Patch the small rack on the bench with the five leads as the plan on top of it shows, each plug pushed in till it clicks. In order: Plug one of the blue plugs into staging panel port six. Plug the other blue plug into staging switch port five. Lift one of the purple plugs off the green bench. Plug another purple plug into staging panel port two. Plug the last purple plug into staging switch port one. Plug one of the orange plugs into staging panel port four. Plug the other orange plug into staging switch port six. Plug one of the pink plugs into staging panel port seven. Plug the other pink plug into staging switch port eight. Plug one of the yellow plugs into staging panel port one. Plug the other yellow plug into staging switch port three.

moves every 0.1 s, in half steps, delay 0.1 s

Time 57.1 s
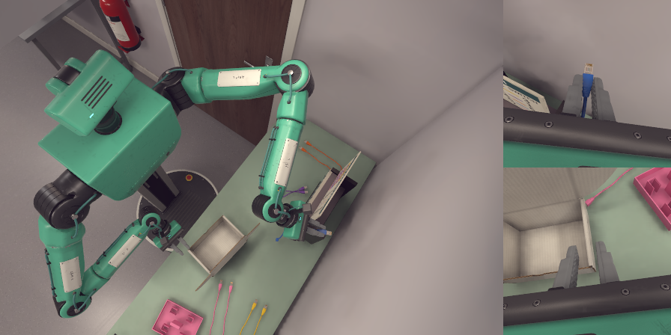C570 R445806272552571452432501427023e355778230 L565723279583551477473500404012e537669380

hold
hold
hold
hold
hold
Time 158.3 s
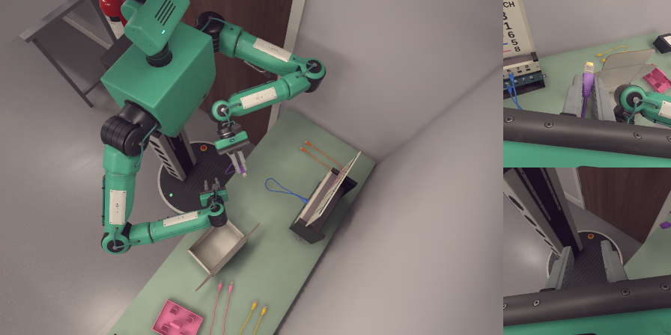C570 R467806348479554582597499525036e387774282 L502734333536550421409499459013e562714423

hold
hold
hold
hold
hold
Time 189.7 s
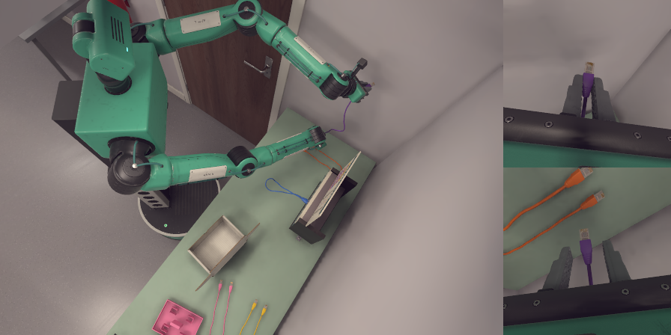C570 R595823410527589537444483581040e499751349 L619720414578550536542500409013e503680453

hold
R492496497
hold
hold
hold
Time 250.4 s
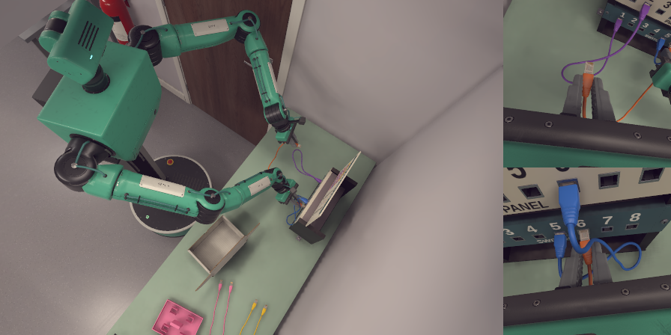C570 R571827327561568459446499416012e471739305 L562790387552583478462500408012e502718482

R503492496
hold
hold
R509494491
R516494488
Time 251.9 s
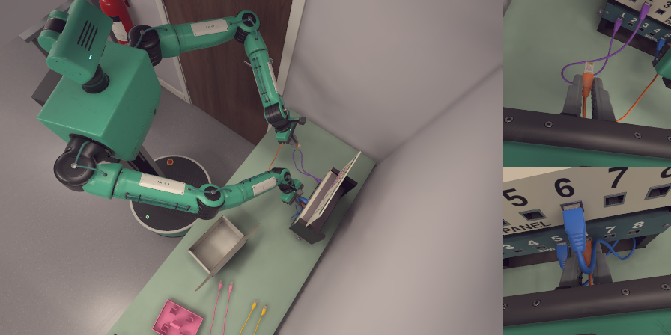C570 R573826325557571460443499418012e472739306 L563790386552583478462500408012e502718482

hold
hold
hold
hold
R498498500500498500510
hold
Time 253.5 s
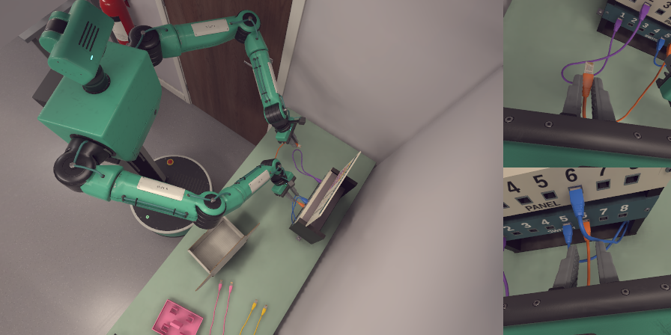C570 R561816334559571460444500417022e473729297 L562790387552583478462500408012e502718482

R478478511
R487490504
hold
hold
hold
R494478503
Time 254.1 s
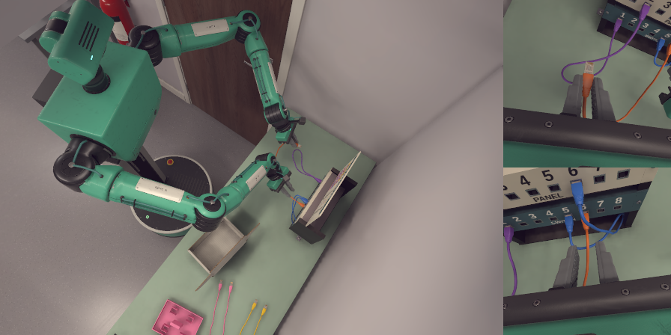C570 R558812336558571460443500418022e473727295 L562790387552583478462500408012e502718482

R487454506
R477434503e504456482
R466428497e500448470
R454428485498494500500e494448455
R441436472500490502500 L497498494
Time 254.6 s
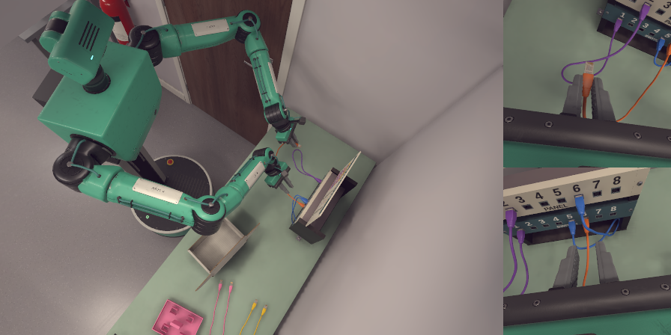C570 R552798337559570460444500417022e473715287 L562790387552583478462499408012e502718483

R437452459500486500500 L499500476499504496500
R436472451500482500500 L502506454497508492500
R440486449500482500500 L505508438495510489500
R446494454500482500500 L506508428496512487500
R449496459500484502500 L506508430494514485500
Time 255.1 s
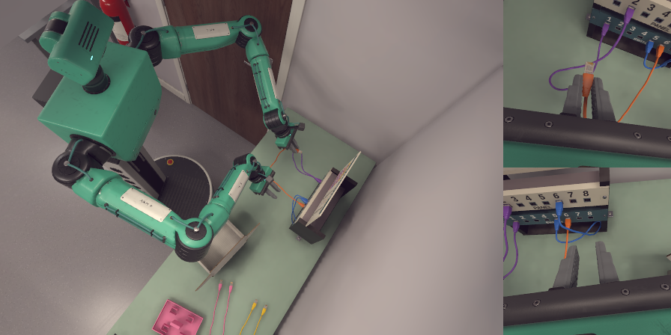C570 R536789326564570470457500410022e463707266 L563791376555579473456500410012e505722474

R453496461500486502500 L503508434494514485500
R458494466500490500500 L505506438494512485500
R463496473500492500500 L504506440494512487500
R469496476500494500500e478490473 L504508444493510489500
R474496480500494500500 L503510448495508491500
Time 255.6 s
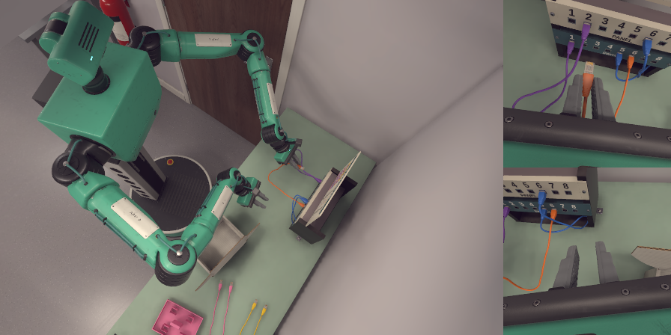C570 R525788316567571477468500405022e454704254 L565794358561570462446501416012e506728464

R484498488 L504514454497506494500
L505520462499504494500
L506526473
L506528483
L506530489
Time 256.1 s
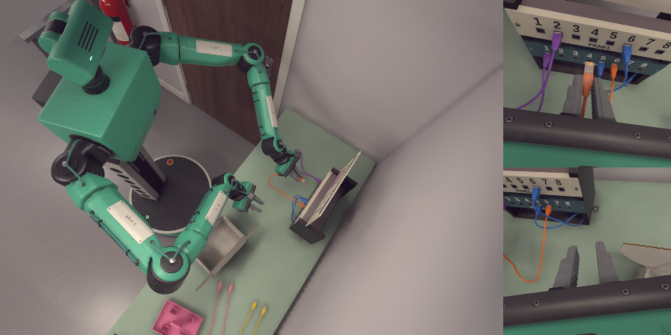C570 R522788314567571478470500405022e452703252 L567800347563566458443502418012e507734454

L505528493
L511522493
L515514492
L514508488
L514502490
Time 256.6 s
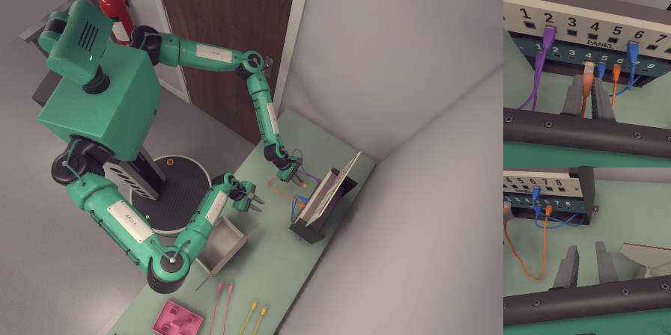C570 R522788314567571478470500405022e452703252 L570807344562566458443502418012e506737449

L507498495
hold
hold
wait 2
R500498502 L500498502
R499498504 L499498504
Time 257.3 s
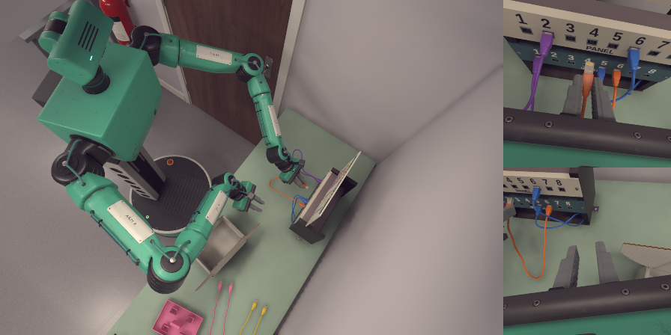C570 R522788314567571478470500405022e452703252 L572807343563566458443502418012e506737448

L497498504
hold
hold
hold
L507498495502510502500
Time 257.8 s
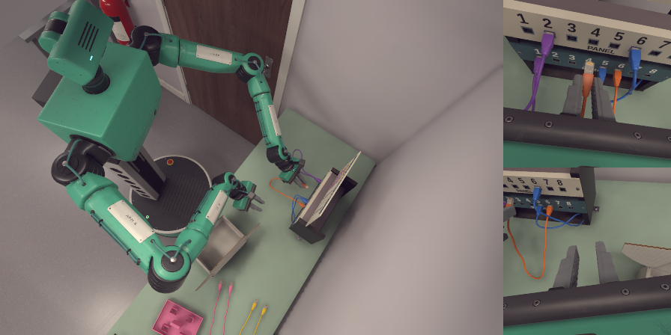C570 R522788315567571478470500405022e452703252 L572807344563566458443502418012e506737448

L516496490504518503500
L518492488504520503500
L516494488504518503500
L516494488502512500500
L514496490
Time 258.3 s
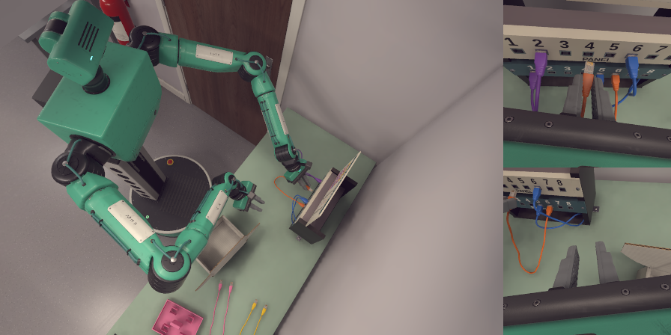C570 R523788315567571478470500405022e452703252 L577806340554568451431503428012e509730443

L508496497
L500496500
hold
hold
hold
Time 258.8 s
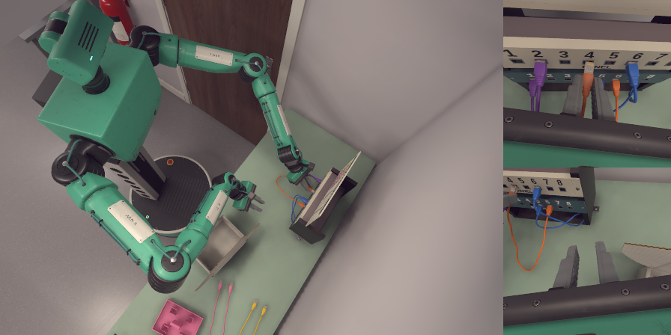C570 R522788315567571478470500405022e452703252 L579806339554568451431504428012e509729442

hold
L496500501
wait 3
L498498500
L500498498
L500500500
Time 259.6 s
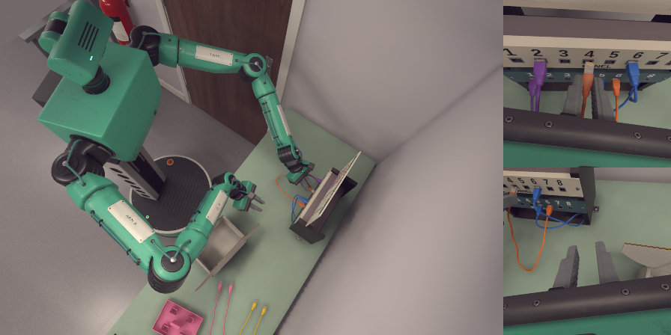C570 R522788315567571478470500405022e452703252 L579806339554568451431504428012e509730441

L499502504
L501504506
L501504506
hold
L500500502502498502500
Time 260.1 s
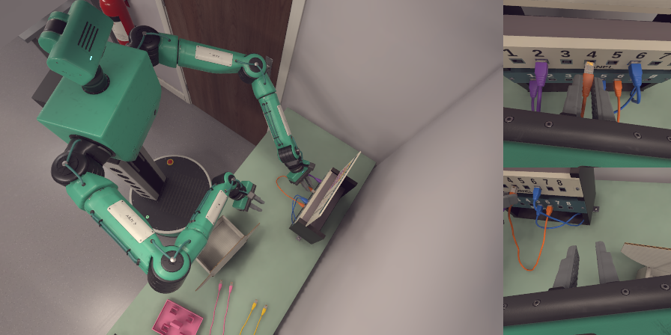C570 R522788315567571478470500405022e452703252 L579807340554568451430503428012e509730441

L500498500503496505500
L502496498505494507500
L503494496507490511500
L503490496510486516500
L503488494514484518500
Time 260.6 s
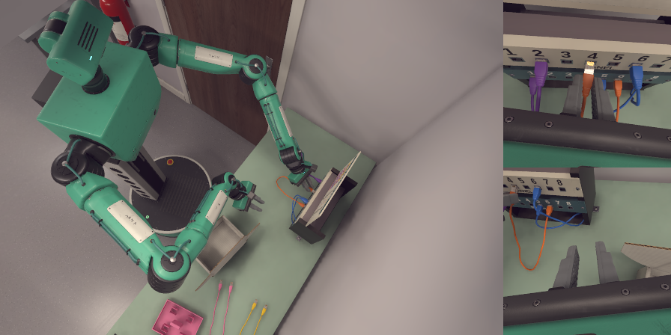C570 R522788315567571478470500405022e452703252 L579807339551575457434502425013e509726436

L503486492511486520500
L503490492507492511500
hold
L500494498
hold
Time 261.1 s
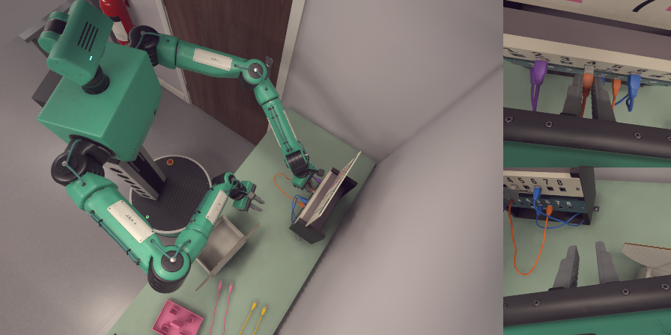C570 R523788315567571478470500405022e452703252 L580806338545583468441501420012e509724430

hold
hold
hold
hold
hold
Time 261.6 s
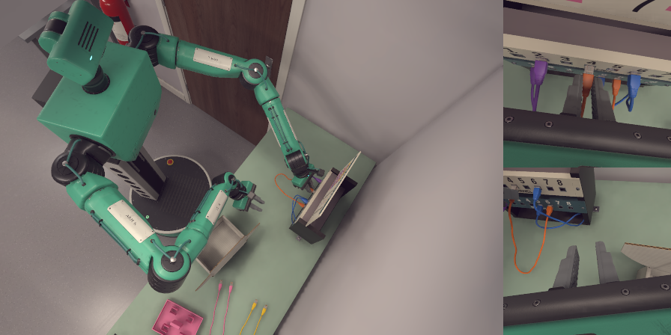C570 R522788315567571478470500405022e452703252 L580806338545583468441501420012e509724430

hold
hold
L507494493
L512494489
L514494488498500498500
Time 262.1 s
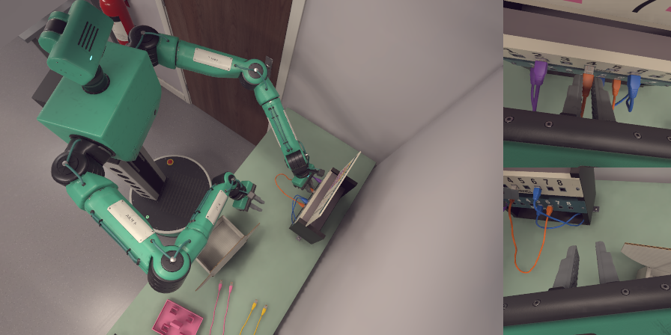C570 R522787315567571478470500405022e452703252 L580806338544584468440501420012e509724429

L516494486
L520494485
L523496483
hold
L514498490
